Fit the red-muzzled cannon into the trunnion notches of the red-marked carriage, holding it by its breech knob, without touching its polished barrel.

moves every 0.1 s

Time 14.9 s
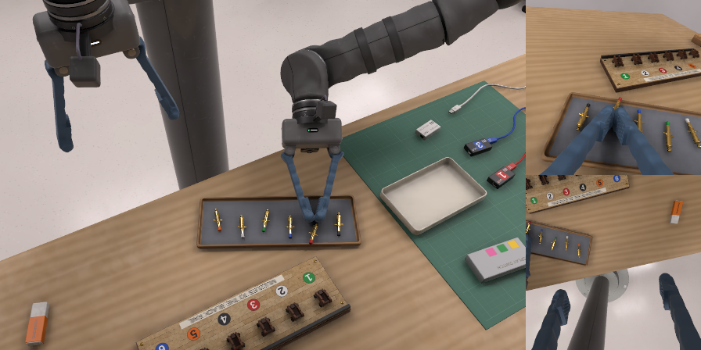C551 R451614366500600500408500460124e369563358 L518669365502550413400500498000e591599433

hold
hold
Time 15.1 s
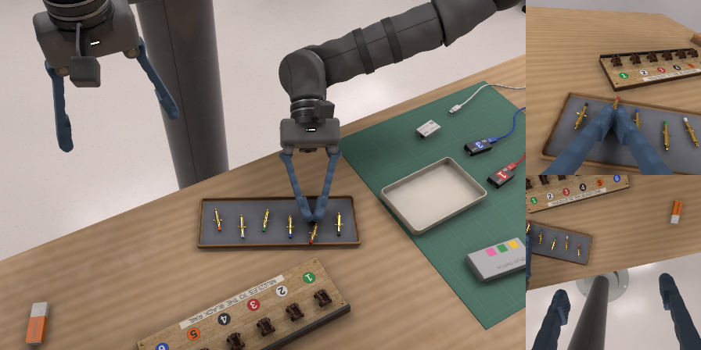C551 R451614366500600500408500460124e369563358 L518669365502550413400500498000e591600433

hold
L502500498
L504500497
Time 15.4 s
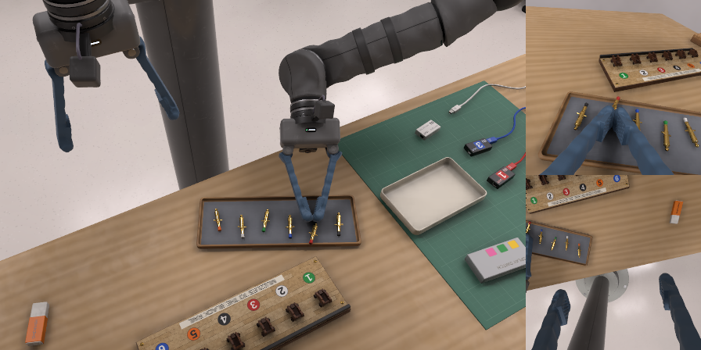C551 R451614366500600500408500460124e369563358 L518669365502550413400500498000e591600433

L504500496
L501500496
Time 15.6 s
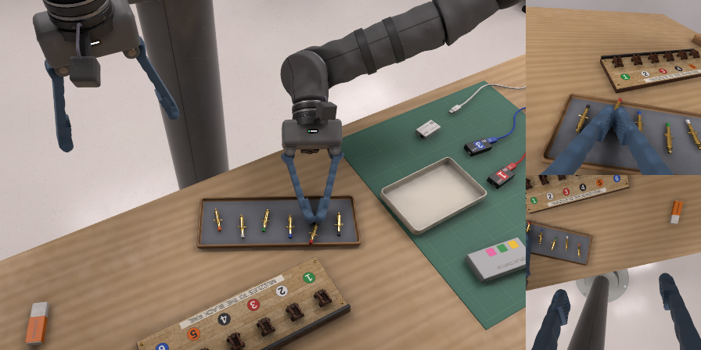C551 R451614366500600500408500460124e369563358 L519669364502550413400500498000e591599433

L499500496
L497500496
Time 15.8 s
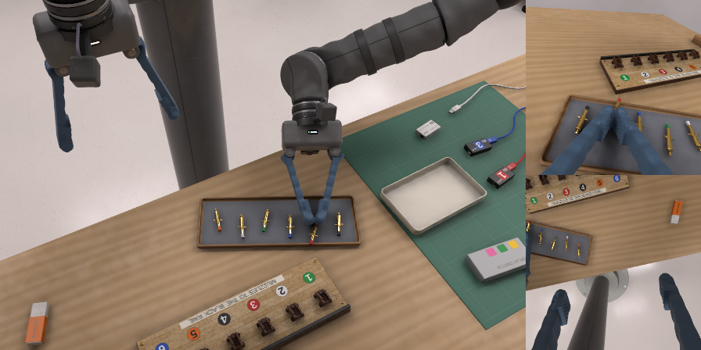C551 R451614366500600500408500460124e369563358 L518669363502550413400500498000e591599433

L497500496
L497501496
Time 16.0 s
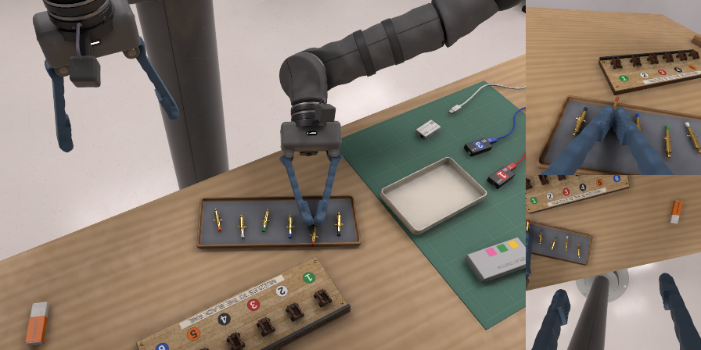C551 R451614366500600500408500460124e369563358 L518669363502550413400500498000e591599432

L496501496
L496501496
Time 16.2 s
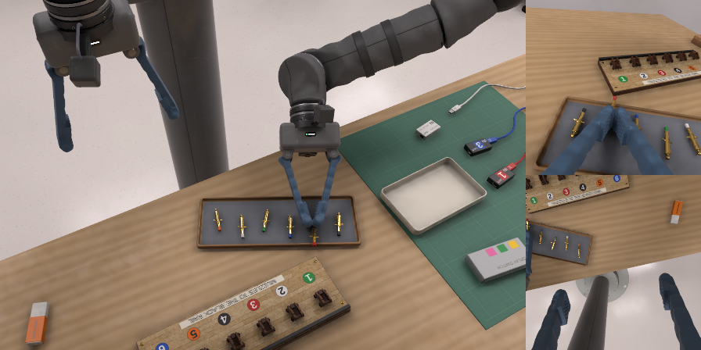C551 R451614366500600500408500460124e369563358 L517669362502550413400500498000e590599432

L496501495
L496501495
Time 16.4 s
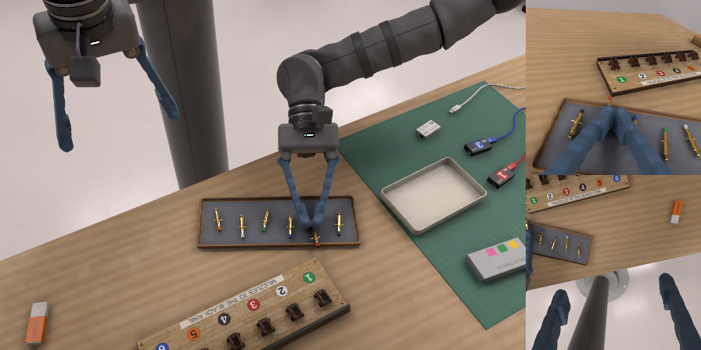C551 R451614366500600500408500460124e369563358 L517669362502550413400500498000e590600431

Le498498494
hold
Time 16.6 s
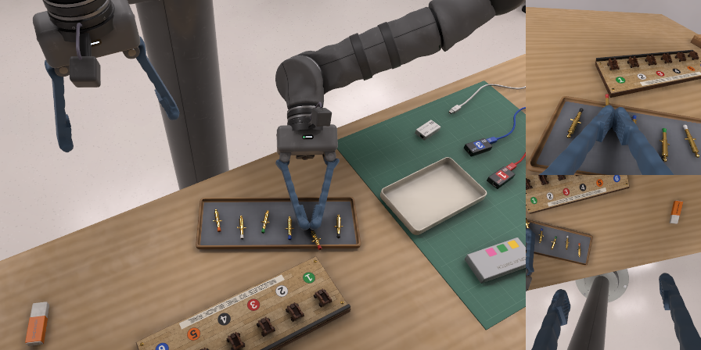C551 R451614366500600500408500460124e369563358 L516669361502550414400500498000e589600430

L500500501
L501500503
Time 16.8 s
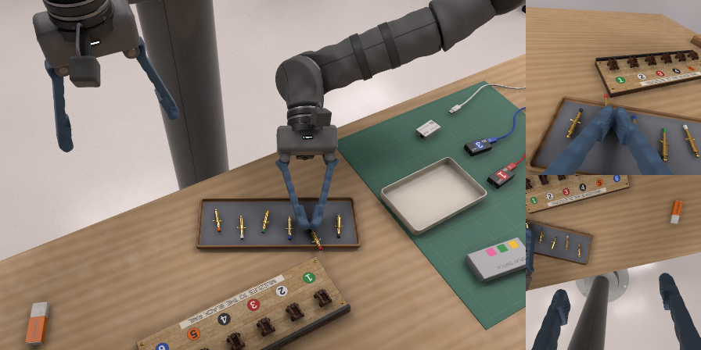C551 R451614366500600500408500460124e369563358 L516669361502550413400500498000e589599430

L505499503
L508500503
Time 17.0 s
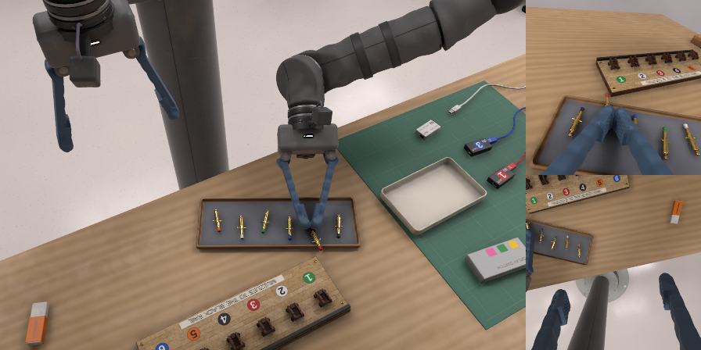C551 R451614366500600500408500460124e369563358 L517669362502550414400500498000e589599430

L508500501
hold
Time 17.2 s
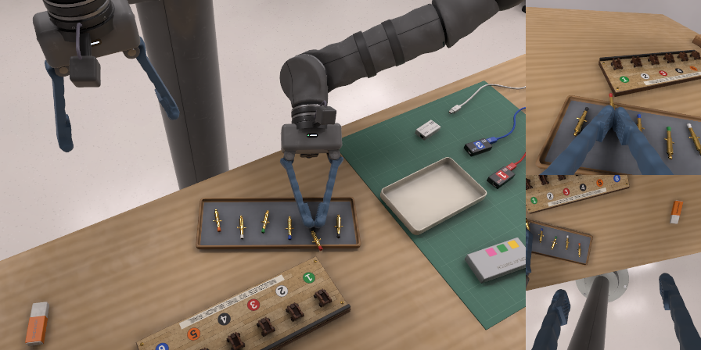C551 R451614366500600500408500460124e369563358 L518669362502550413400500498000e590598432

hold
L501500500
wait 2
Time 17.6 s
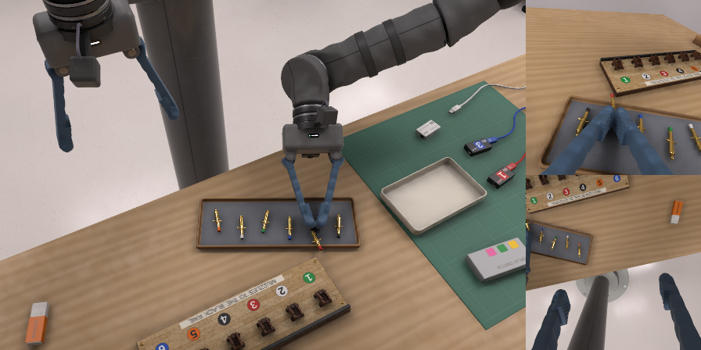C551 R451614366500600500408500460124e369563358 L519669362502550413400500498000e591598432

L501500499500493500500
L501499499500486500500
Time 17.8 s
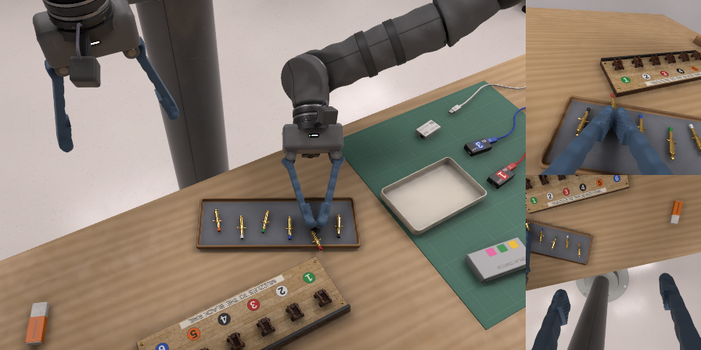C551 R451614366500600500408500460124e369563358 L519669362503550413400500497000e590599432

L502500499500480500500
L502500500500479500500
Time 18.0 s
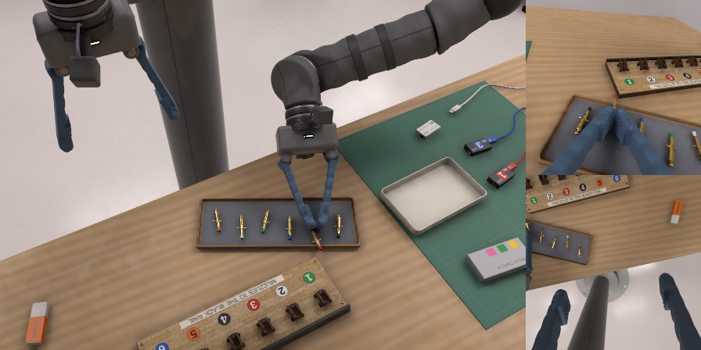C551 R451614366500600500408500460124e369563358 L519669362511550414401500487000e588604431

L502500499500484500500
hold
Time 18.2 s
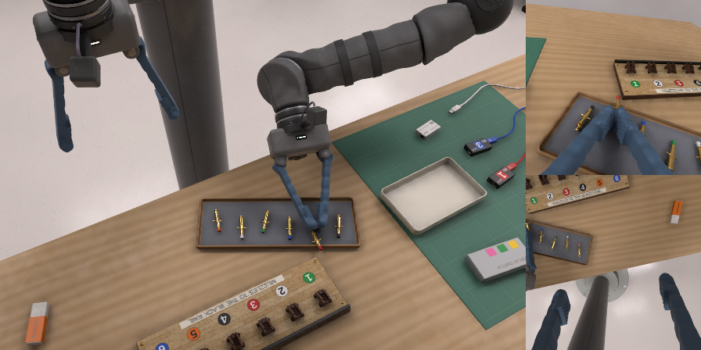C551 R451614366500600500408500460124e369563358 L519669362520550416403500476000e584609430

L502500497
L501500497
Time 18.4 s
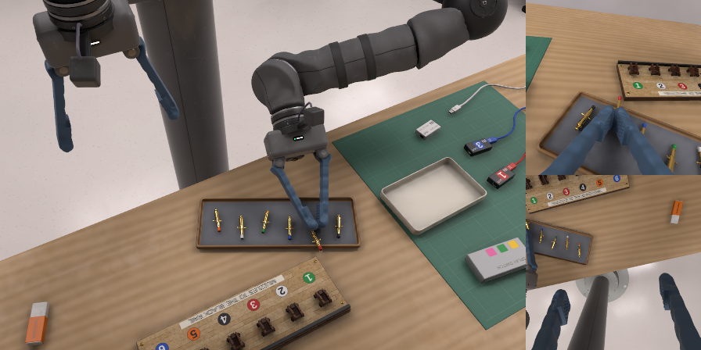C551 R451614366500600500408500460124e369563358 L520669361523550417404500473000e583611430

L501500495
L502500495
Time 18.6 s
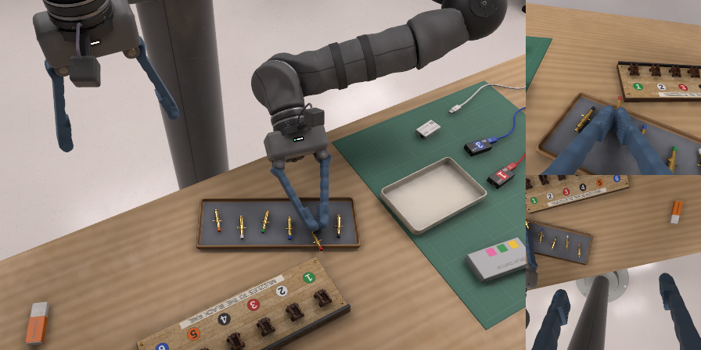C551 R451614366500600500408500460124e369563358 L520669361523550417404500473000e583611430

L502500495
L502500495
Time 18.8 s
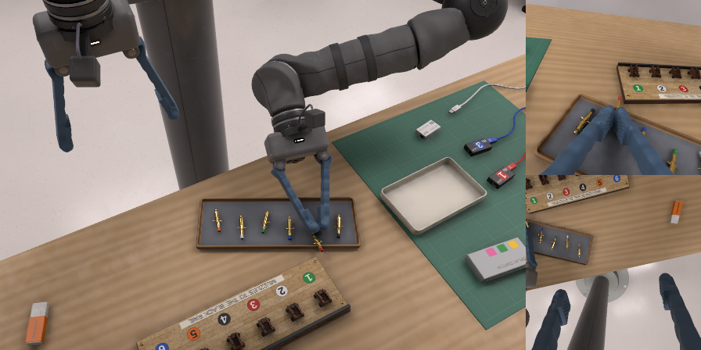C551 R451614366500600500408500460124e369563358 L520669360523550417404500473000e583610429

hold
hold
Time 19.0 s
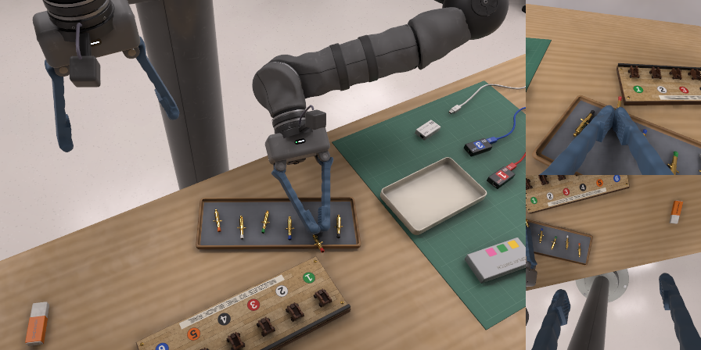C551 R451614366500600500408500460124e369563358 L520669359523550417404500473000e583610429

hold
hold
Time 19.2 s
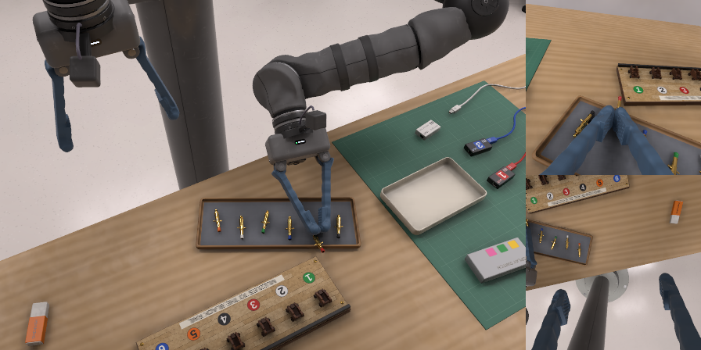C551 R451614366500600500408500460124e369563358 L520669359523550417404500473000e583610429

hold
L500501498
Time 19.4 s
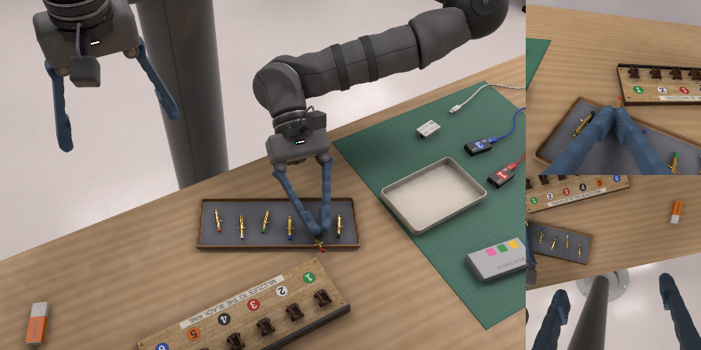C551 R451614366500600500408500460124e369563358 L521669359523550417404500473000e583610429

Le499497497
L501501498
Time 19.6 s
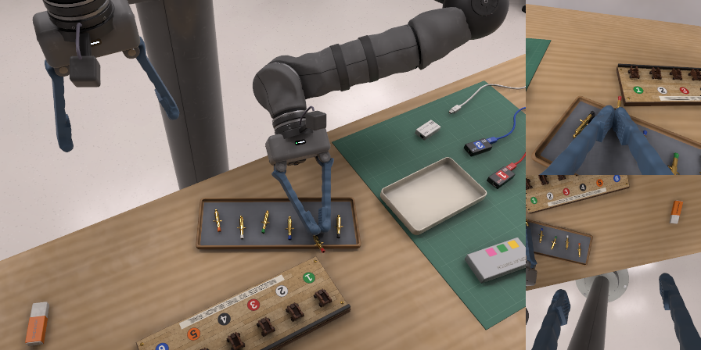C551 R451614366500600500408500460124e369563358 L521669359523550417404500473000e583610429

hold
L501500499
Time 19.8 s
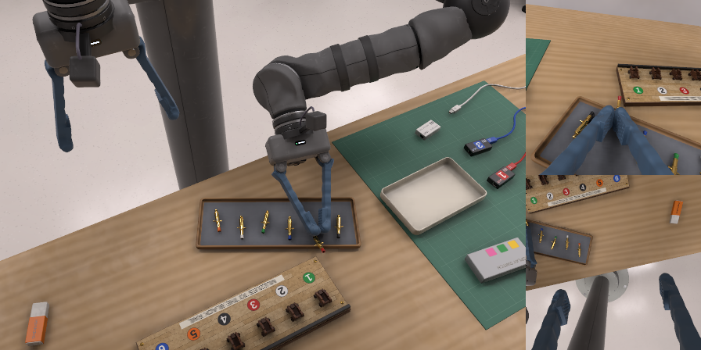C551 R451614366500600500408500460124e369563358 L521669359523550417404500473000e583609428

hold
L500498499
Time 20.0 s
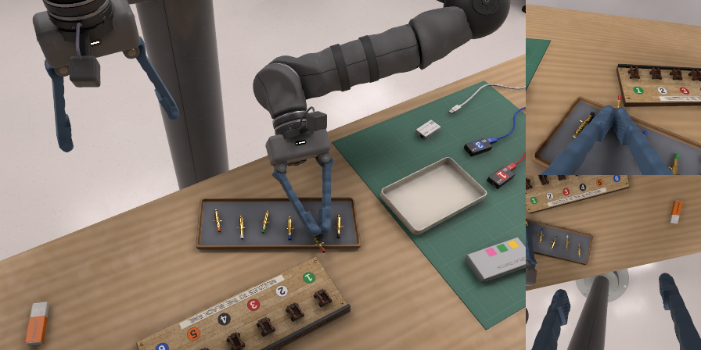C551 R451614366500600500408500460124e369563358 L521669359523550417404500473000e583609428

L500497499
L500496500
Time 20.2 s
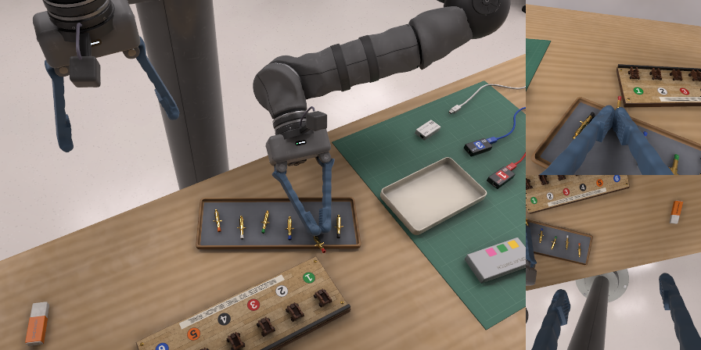C551 R451614366500600500408500460124e369563358 L521668358523550417404500473000e583609428

L500496501
L500496501
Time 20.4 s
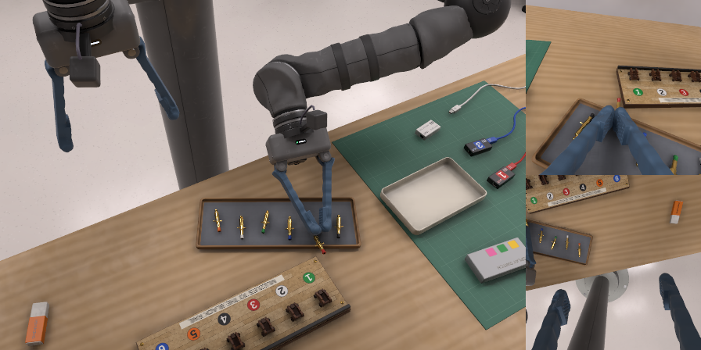C551 R451614366500600500408500460124e369563358 L521668359523550417404500473000e583609428

L499496501
L499496501
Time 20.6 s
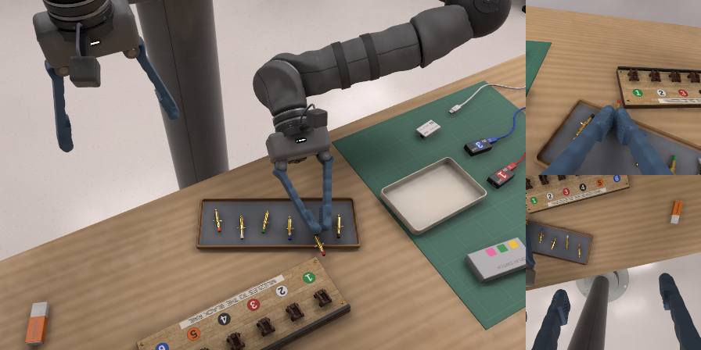C551 R451614366500600500408500460124e369563358 L521667359523550417404500473000e584609428

L499497502
L499497502499500500513
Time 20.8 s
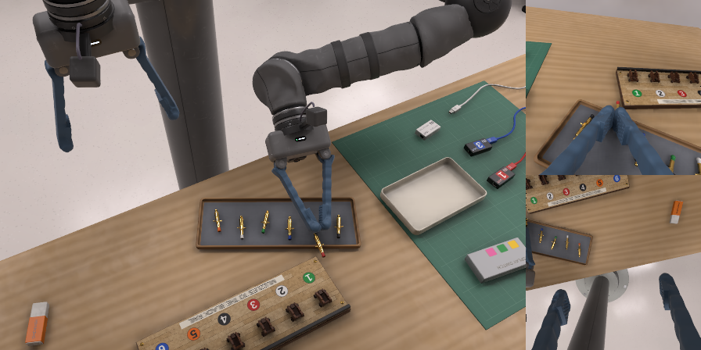C551 R451614366500600500408500460124e369563358 L521666359523550417404500473000e584609428

L498498502496501499500
L497499502492501498500
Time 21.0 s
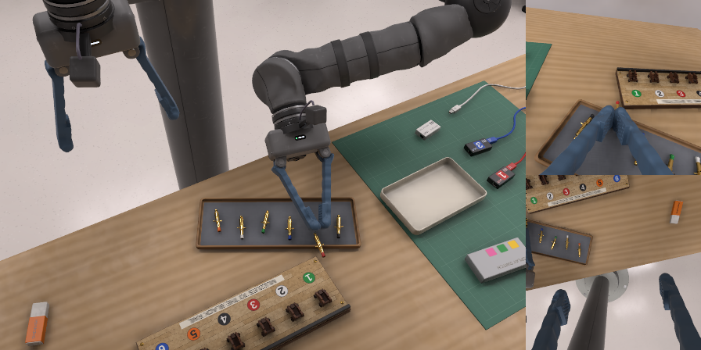C551 R451614366500600500408500460124e369563358 L520666359523549416404500473000e584609429

L496503501490501497500
L495504500489500497500
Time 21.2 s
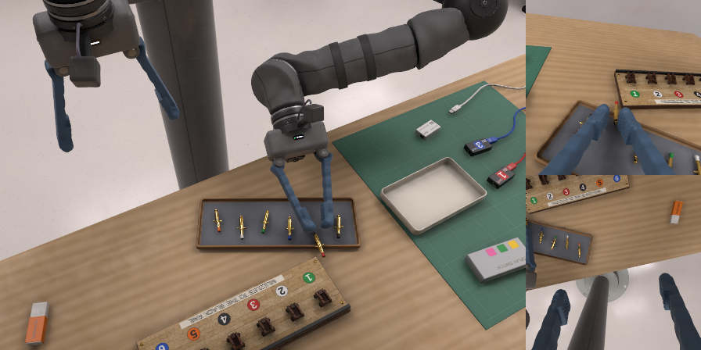C551 R451614366500600500408500460124e369563358 L520666359523544414403500474013e583611429

L496505500490500497500
L497505500491500498500
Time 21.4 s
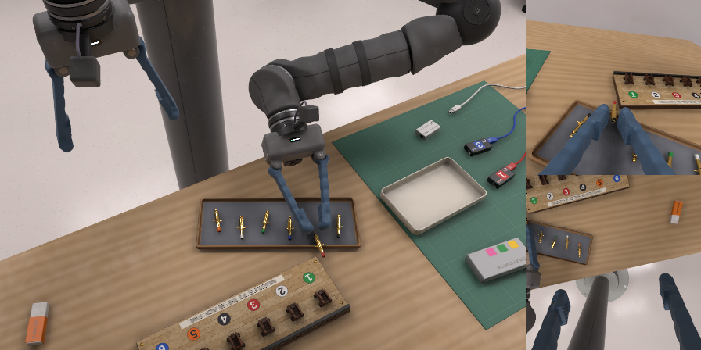C551 R451614366500600500408500460124e369563358 L519667359524539411404500474013e581614430

hold
hold
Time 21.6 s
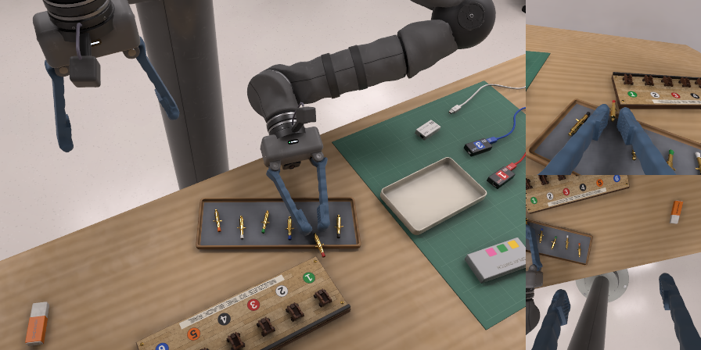C551 R451614366500600500408500460124e369563358 L519668359524535410403500474013e580616430

hold
hold
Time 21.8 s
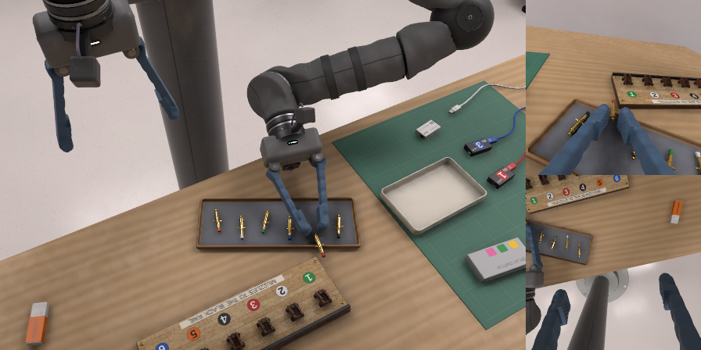C551 R451614366500600500408500460124e369563358 L518668359524534409403500474013e580616430

L501500498501499495500
L501500496503499490500
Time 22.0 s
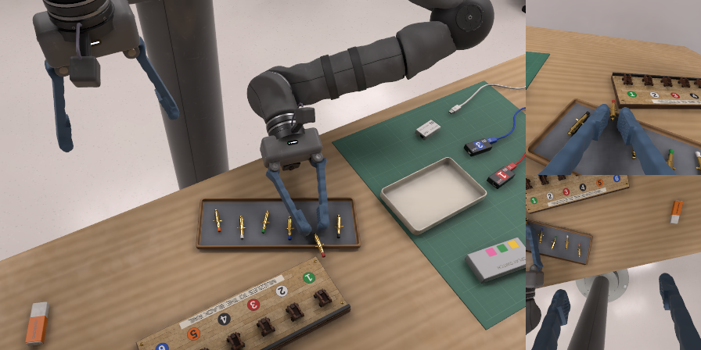C551 R451614366500600500408500460124e369563358 L519668359525534409403501474013e580616430

L501500495504498486500e488505490
L501500494504498486500
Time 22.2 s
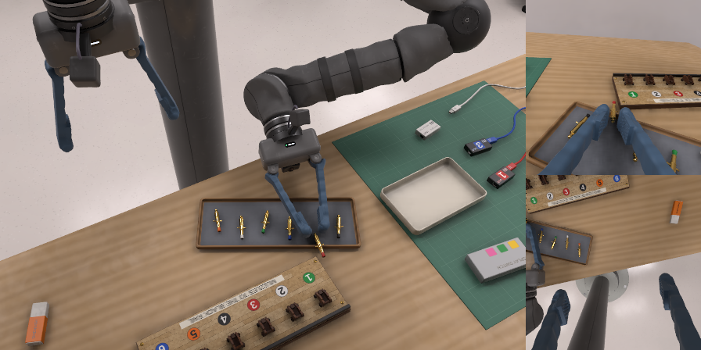C551 R451614366500600500408500460124e369563358 L519668359528534410404508473013e578617429

L501500495503499490500
hold
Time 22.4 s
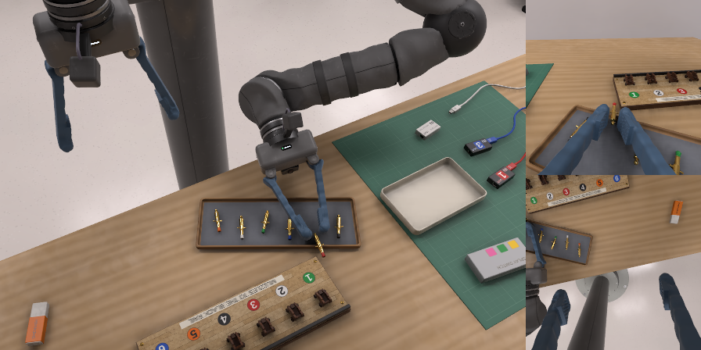C551 R451614366500600500408500460124e369563358 L519668358531534411405516473013e576618427

hold
L500500499
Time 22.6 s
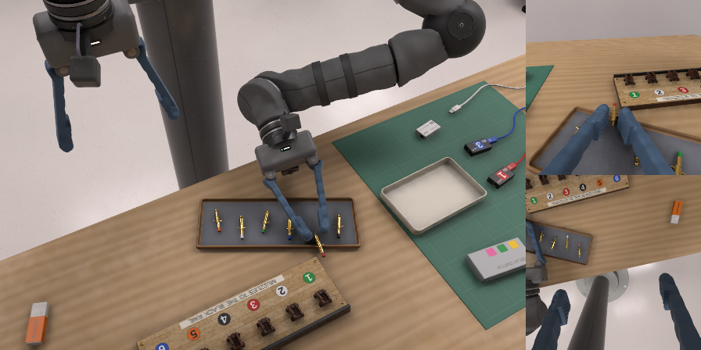C551 R451614366500600500408500460124e369563358 L519668357532534411405517473013e576618427

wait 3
L499500500500500500487
hold
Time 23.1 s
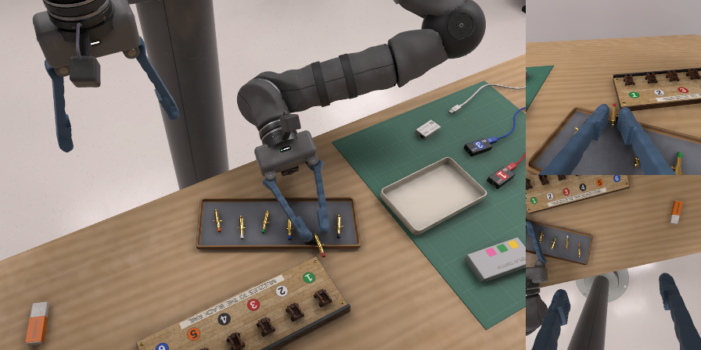C551 R451614366500600500408500460124e369563358 L519668357532534411405517473013e576618426

hold
hold
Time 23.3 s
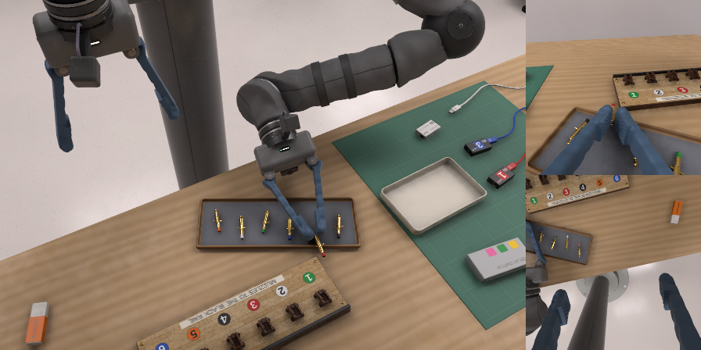C551 R451614366500600500408500460124e369563358 L519668357532534411405517473004e576618426

hold
hold
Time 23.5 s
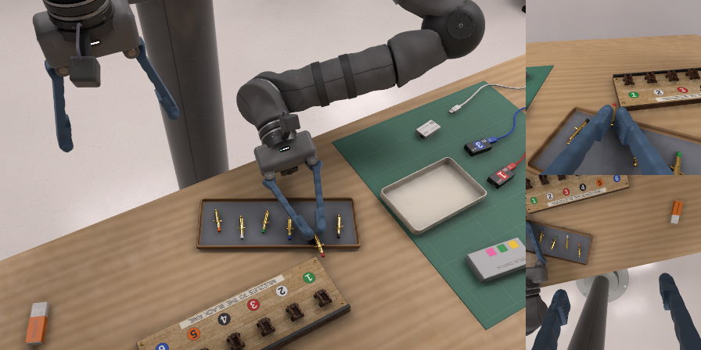C551 R451614366500600500408500460124e369563358 L519668357532534411405517473003e576618426

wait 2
L500498500
L500496500
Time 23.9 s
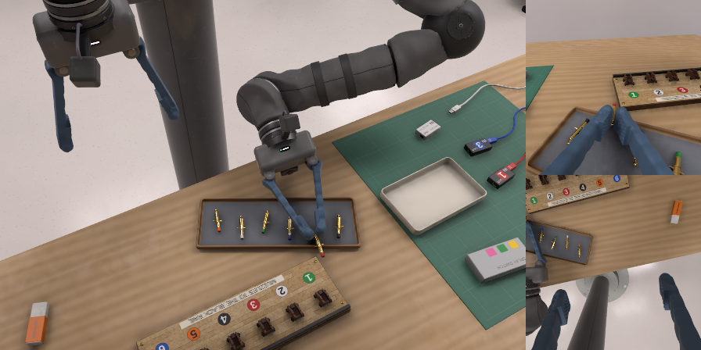C551 R451614366500600500408500460124e369563358 L519668357532534411405517473003e576618426

L501492500
L500489499
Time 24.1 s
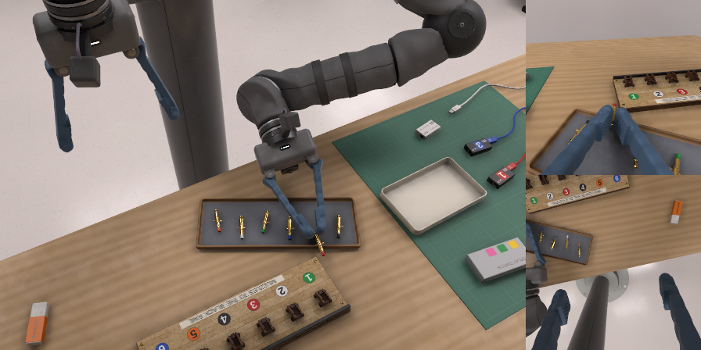C551 R451614366500600500408500460124e369563358 L519666357532534411405517473003e576618426

L497487496499499501500
L492487491499498502500
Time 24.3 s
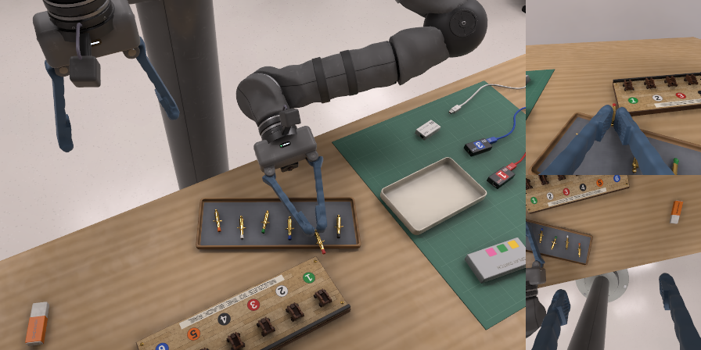C551 R451614366500600500408500460124e369563358 L519664356532534412405517472003e577617426

L485489483499496503500
L479491475498494504500
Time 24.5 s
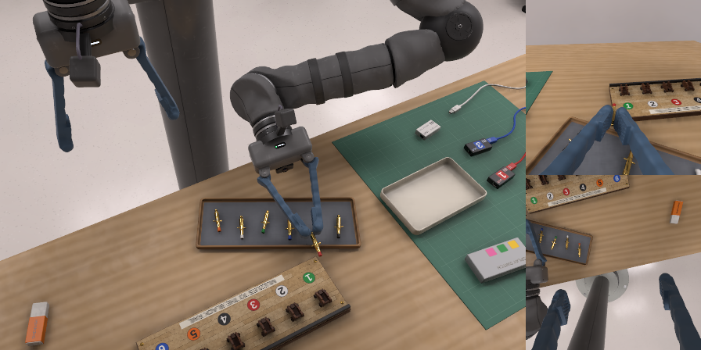C551 R451614366500600500408500460124e369563358 L516663354534534412406515470003e575618425

L472494467498492506500
L467496461497491507500e456517474
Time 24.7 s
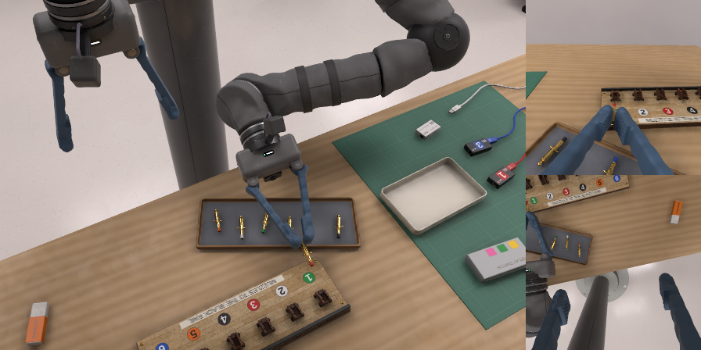C551 R451614366500600500408500460124e369563358 L512662348537534413407512465003e570621422

L463498457497491508500
L462499456497491508500
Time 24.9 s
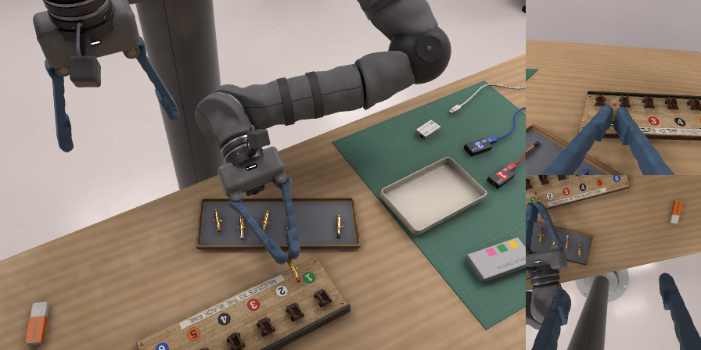C551 R451614366500600500408500460124e369563358 L506661341540534415409507460003e562624418

L465500460497492507500
L470501465497493506500
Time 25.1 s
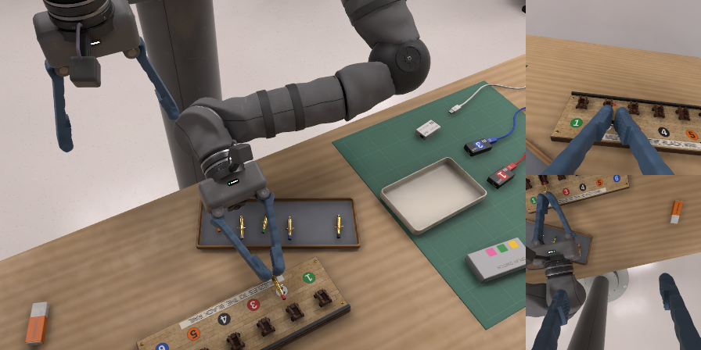C551 R451614366500600500408500460124e369563358 L500661334543534416411503455003e553626414

L476501473
L482501480
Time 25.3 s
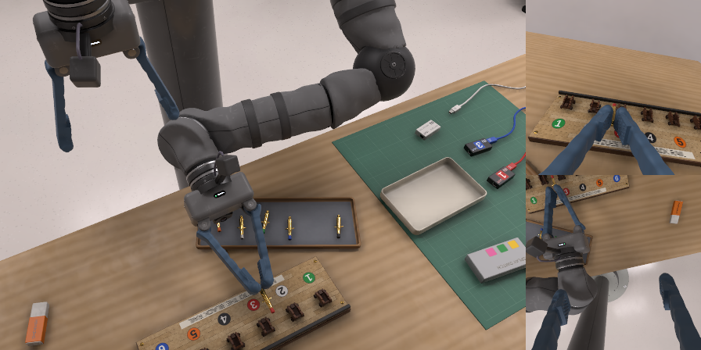C551 R451614366500600500408500460124e369563358 L496662330544534417412501453003e547627411

L489501488
hold
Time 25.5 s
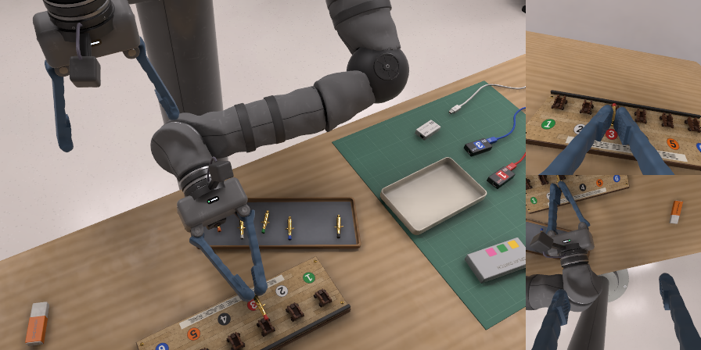C551 R451614366500600500408500460124e369563358 L495662328544534417412500453003e544627409

L498500498
hold
hold
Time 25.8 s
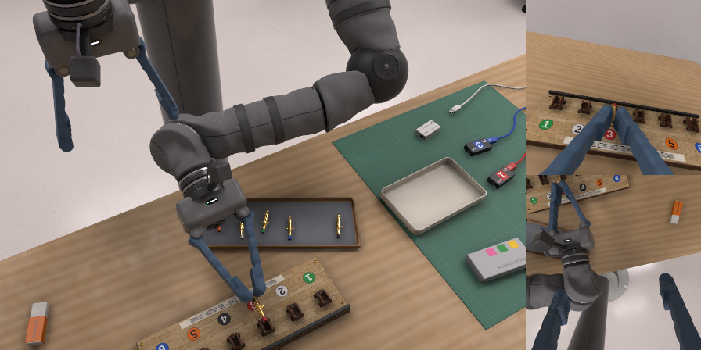C551 R451614366500600500408500460124e369563358 L494662328544534417412500453003e544626409

hold
L502501496
L504501492
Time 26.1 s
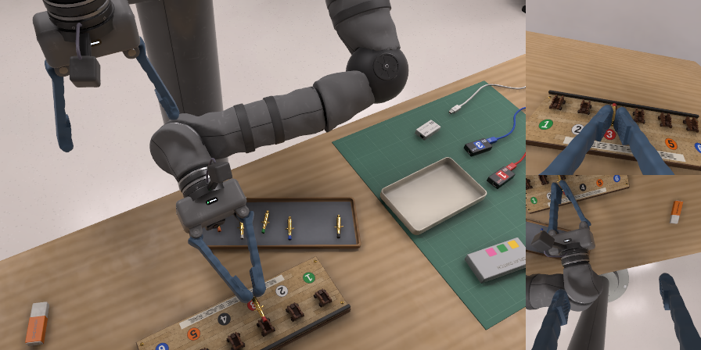C551 R451614366500600500408500460124e369563358 L494662328544534417412500453003e544626409

L506502489
L506502487e502490493
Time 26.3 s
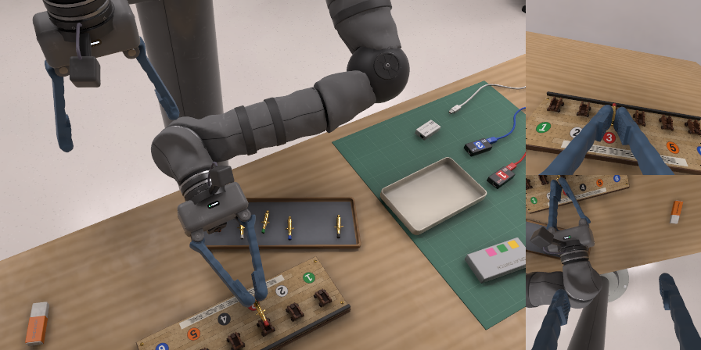C551 R451614366500600500408500460124e369563358 L495662326544534417412500453003e544625408

L506503488e501491493
L505503490e501492494
